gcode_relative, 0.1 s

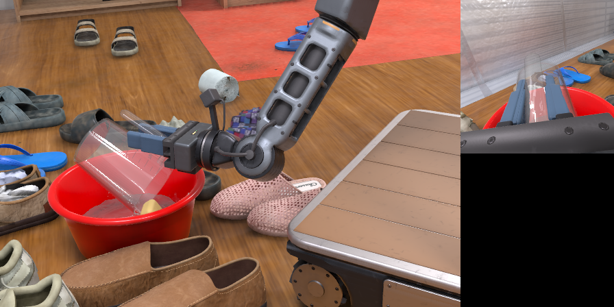R 681 223 214, 99 14 5, 14 -99 -1, 26. Camera -28 1005 657, 50 -75 -42, -84 -53 -5

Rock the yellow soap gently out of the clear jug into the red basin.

G91 G1 X4.2 Y-1.9 Z1.0 A-0.6 B1.6 C-0.1 S0.3
